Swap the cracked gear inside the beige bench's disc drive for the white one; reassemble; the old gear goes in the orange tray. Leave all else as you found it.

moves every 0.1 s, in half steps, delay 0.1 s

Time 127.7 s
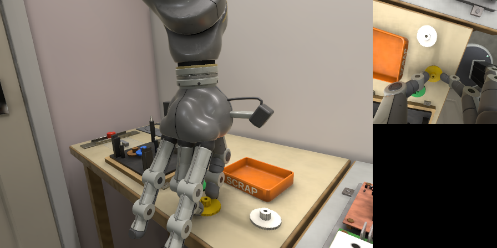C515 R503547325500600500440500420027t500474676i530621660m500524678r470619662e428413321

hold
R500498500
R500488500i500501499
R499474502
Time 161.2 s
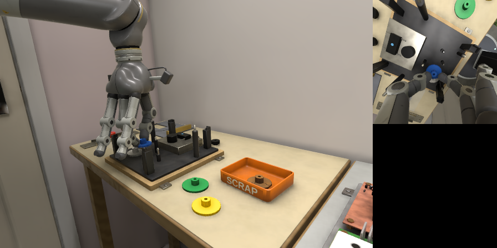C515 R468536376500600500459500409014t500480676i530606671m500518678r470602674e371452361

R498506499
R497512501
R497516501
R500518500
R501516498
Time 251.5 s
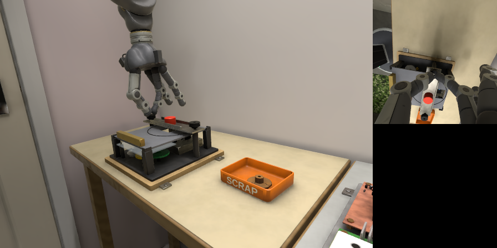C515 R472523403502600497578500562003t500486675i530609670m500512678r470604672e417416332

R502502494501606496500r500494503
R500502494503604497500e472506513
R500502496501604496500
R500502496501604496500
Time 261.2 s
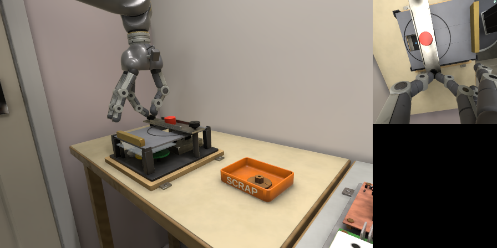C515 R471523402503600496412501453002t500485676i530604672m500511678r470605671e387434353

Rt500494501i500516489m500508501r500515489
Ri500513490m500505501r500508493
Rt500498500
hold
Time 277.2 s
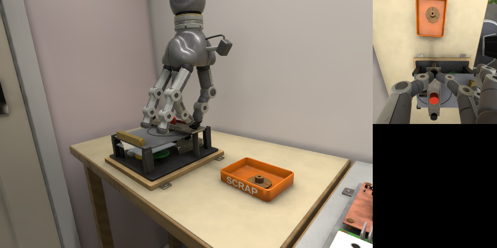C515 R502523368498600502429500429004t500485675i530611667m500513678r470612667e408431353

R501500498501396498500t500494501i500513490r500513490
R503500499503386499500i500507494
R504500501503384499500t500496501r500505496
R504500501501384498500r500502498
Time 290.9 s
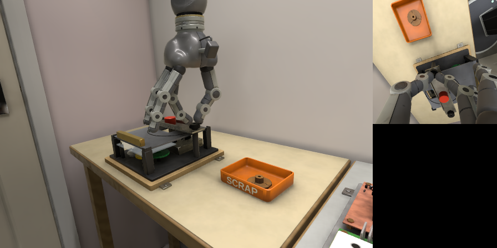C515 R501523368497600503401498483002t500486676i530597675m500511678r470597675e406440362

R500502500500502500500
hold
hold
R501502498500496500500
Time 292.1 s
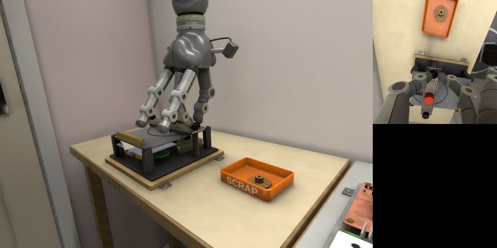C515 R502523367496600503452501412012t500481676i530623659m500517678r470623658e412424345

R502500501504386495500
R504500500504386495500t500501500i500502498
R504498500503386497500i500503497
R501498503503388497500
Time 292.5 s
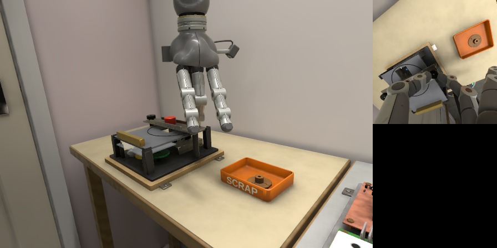C515 R503523368497600503538504408013t500480676i530622659m500517678r470624657e419417333

R501500503504390495500
R502500501504392495500
R502500501503396497500
R501500503503396497500
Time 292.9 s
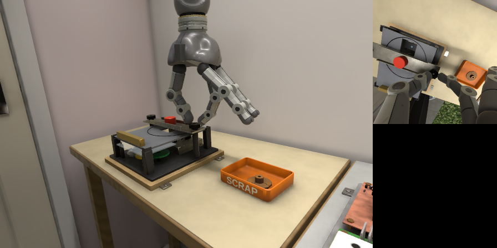C515 R503523368497600503595504468012t500481676i530622659m500517678r470624657e424414326

R499500504503396497500
R499498504503396497500
R499500502503396497500
R499500502503396497500e509498488
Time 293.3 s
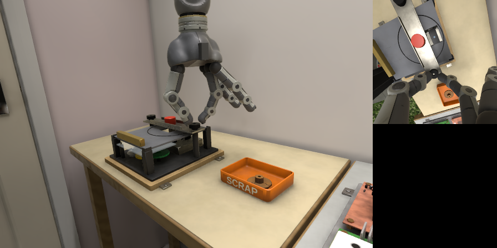C515 R503523369497600503588501547012t500481676i530622659m500517678r470624657e428413321

R497500501503396497500
R497500501503398497500
R498500499503400497500
R498500499503400497500
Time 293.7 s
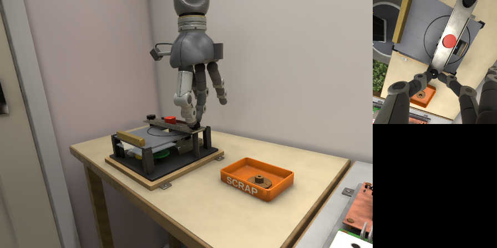C515 R503523369497600503528498596012t500481676i530622659m500517678r470624657e430412318

R498500499503400497500
R496500499503400497500
R496500499503400497500
R498500499503400497500
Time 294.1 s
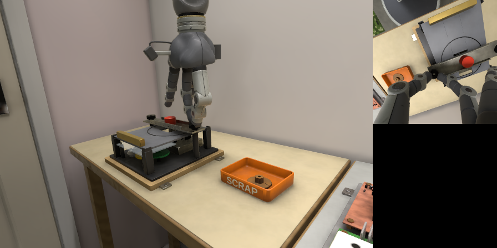C515 R502523369497600503452496588012t500481676i530622659m500517678r470624657e432411315

R501500498503400497500
R499500497503402497500
R499500497503406497500
R500500500503438497500
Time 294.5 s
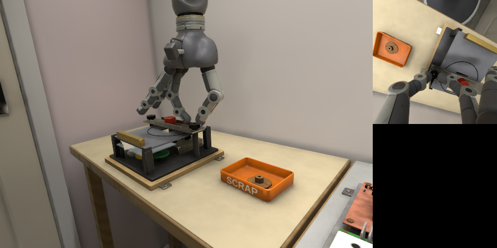C515 R501523368497600503405496529012t500481676i530622659m500517678r470624657e433411312

hold
R500500500500498500500
hold
Rt500504500i500502498m500497500
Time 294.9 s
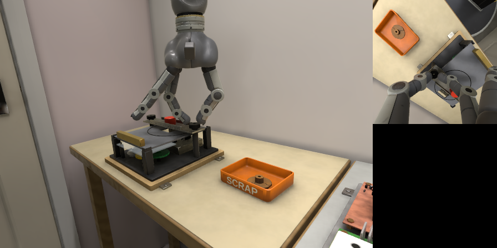C515 R502523368497600503401497511012t500481676i530622659m500517678r470624657e434411312

R498500499500502500500t500505500m500496500
R497500501500506500500t500505500m500496500e495500507
R499500502499524502500t500505500i500503497m500495500
R499502502499546504500t500506500m500495500
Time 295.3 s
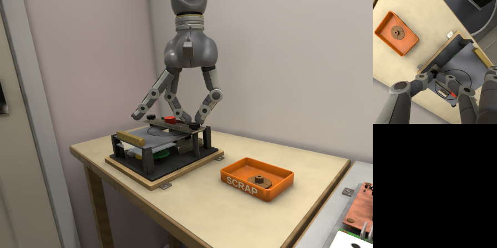C515 R501523369497600504402496520004t500485676i530621660m500513678r470624657e433411313

R502502501497570503500t500501500m500495500
R500502500497590503500t500502499m500498499
R500504500497600503500t500504498i500502498m500493497r500497503
R502502501497600503500t500506497i500497503m500492496r500493506
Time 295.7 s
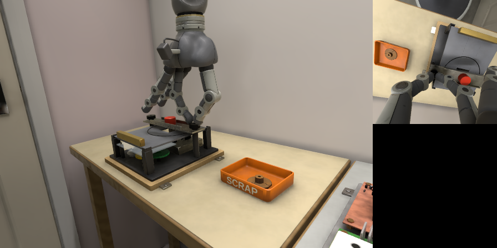C515 R502523369497600504433495574002t500486676i530620661m500512679r470624657e432411314

R502502501496600505500i500494505r500493506
R502502501496602505500i500493505r500492506
R502502501497602503500i500493505r500492506e489504517
R503502499497600503500r500492506
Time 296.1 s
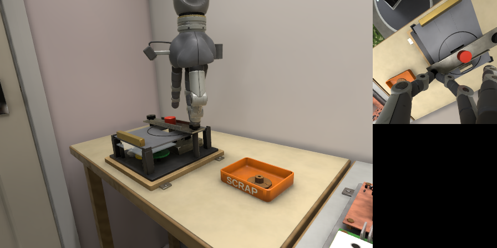C515 R502523369497600503505497600002t500486676i530613667m500512678r470615664e430412318

R503502499497600503500i500494504r500492505
R503502499497600503500i500494504r500492505
R501502496497602503500i500494504r500492505
R501502496497604503500r500492505
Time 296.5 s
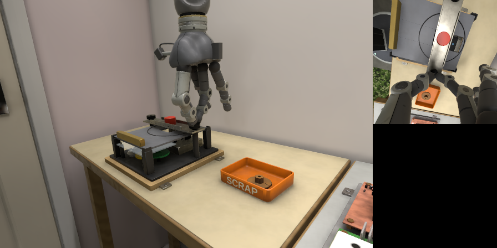C515 R503523369497600503574500567002t500486676i530607671m500512678r470606671e428412321

R501502496497606503500r500492504e485506522
R501502496496606505500
R499500497496604505500
R499500497496604505500
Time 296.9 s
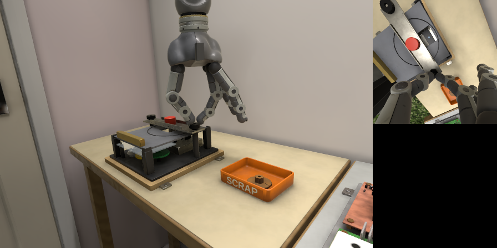C515 R503523368496600504600504492002t500486676i530605672m500511678r470598675e425414325

R499500497497606503500
R499502497495608502500e477512532
R497502497496610505500
R497502497496610505500
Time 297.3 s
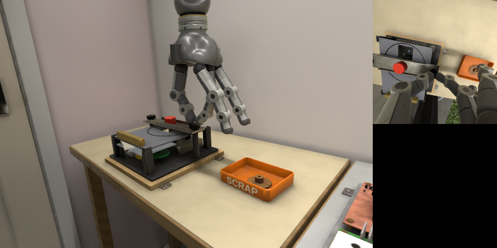C515 R503523368497600504561505421002t500486676i530605672m500511678r470598675e421416331

R496502499496612505500e473524545
R498502499494614504500
R498502499494614504500
R497500501496614505500
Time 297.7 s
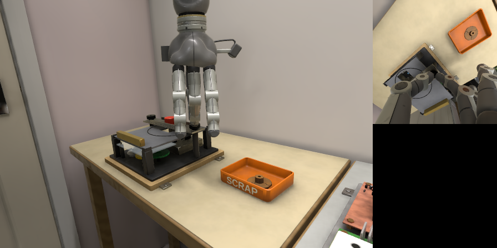C515 R502523368497600504478503403002t500486676i530605672m500511678r470598675e414422342

R497500501496616505500
R497502501496616505500
R497502501496614505500
R499502502494610504500
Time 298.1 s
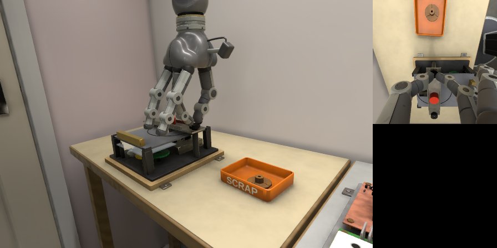C515 R502523368497600504410499456002t500486676i530605672m500511678r470598675e408433355

R500502500497570503500
R500502500499524502500
hold
hold
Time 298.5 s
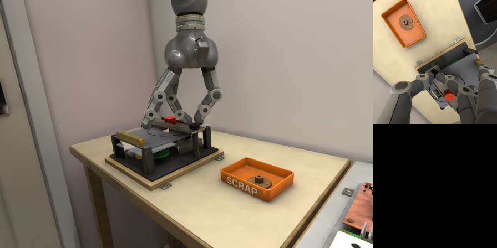C515 R502523368497600504401497487003t500486676i530605672m500512678r470598675e406439360

R500496500t500503498i500501499m500495497r500502499
R500488500t500486501i500508494m500513500r500511494
R500482500t500471502i500512492m500534501r500520488
R497480501500496500500t500463501i500515490m500544501
R490476509498474499500t500466499i500513489r500515489
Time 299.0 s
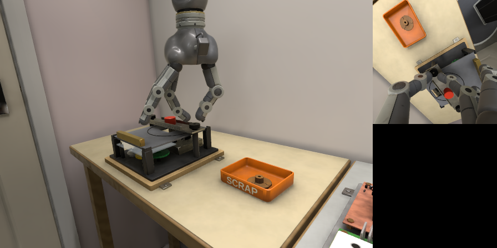C515 R501521368496600504401497486036t500471677i530614666m500530679r470611667e406437359

R479468516499450497500t500477498i500507494r500511492
R470468523499430497500i500505496
R466470528497416497500i500503497
R465472530498412495500i500504496
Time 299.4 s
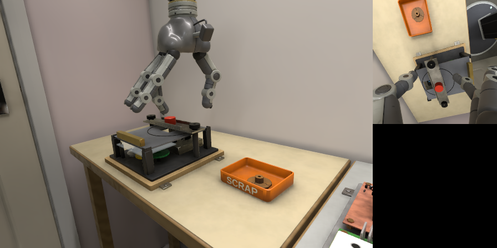C515 R496514372497600501416498446088t500444676i530622660m500555678r470624658e403428350

R464474527500416496500
R471480521501436498500
R482488515500460500500
R493496506500482500500
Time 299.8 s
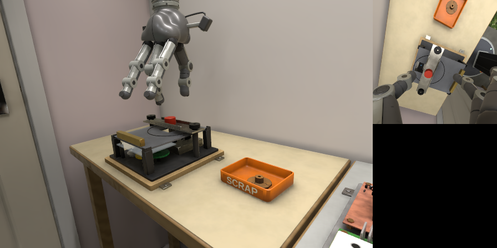C515 R490509378500600500458500409089t500442676i530624657m500555678r470624657e401421340

hold
R500500500500500500500
hold
hold
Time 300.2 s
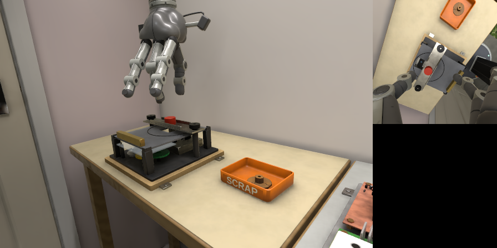C515 R489509378500600500463500407090t500442676i530624657m500555678r470624657e400421340

hold
hold
hold
hold
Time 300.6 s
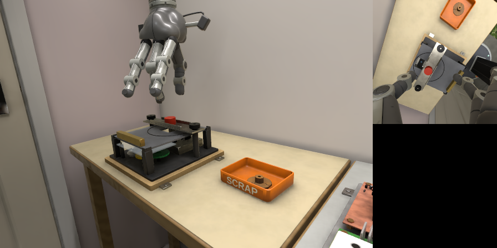C515 R489509378500600500462500407090t500442676i530624657m500555678r470624657e401421340

hold
hold
hold
hold
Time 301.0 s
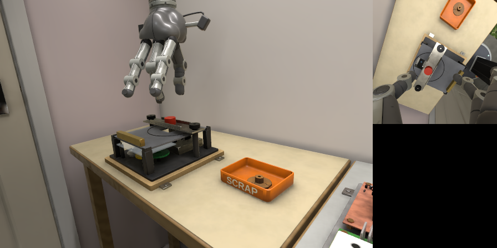C515 R489509378500600500462500407090t500442676i530624657m500555678r470624657e401421340

done
